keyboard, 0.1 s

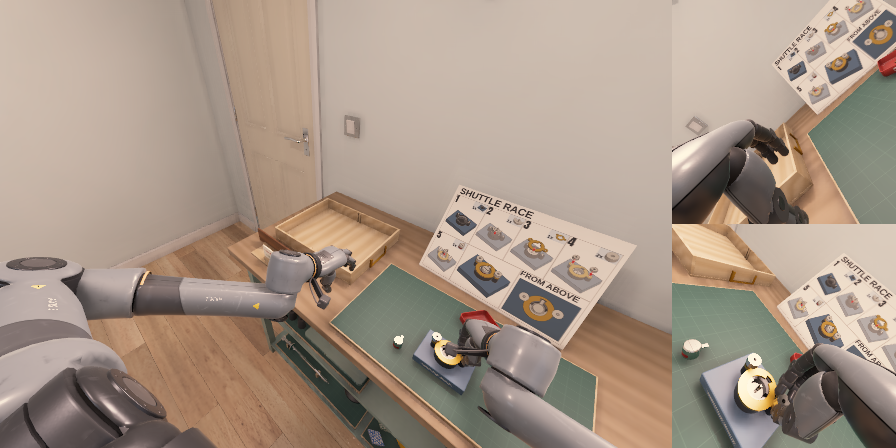R 289 564 294, -1 100 -1, 34 1 94, 10, tips 18 35 122, 25 62 124, 6 61 123, -14 43 56. L 8 514 484, 13 94 32, -64 33 -70, 69, tips 16 -4 124, 27 -89 125, 6 -89 125, -13 -40 67. Camera 1439, 0 57 82, 100 0 0

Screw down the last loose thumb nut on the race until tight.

R> w1 e7 x10
